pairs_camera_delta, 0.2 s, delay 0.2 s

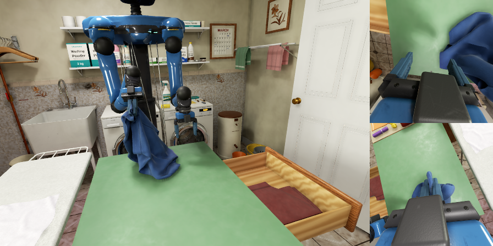R -237 -47 851, 11 91 -39, -99 9 -6, 9. L 8 61 1026, 6 97 24, -96 13 -26, 92. Base. Camera 697, -4 -95 -32

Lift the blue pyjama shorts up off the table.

R: position x=+5 y=-51 z=-24 rotation rx=-10.6 ry=-7.7 rz=-5.0 grip=-5 | L: position x=+0 y=+0 z=+0 | base forward=+0 left=+0 turn_left=+0.0
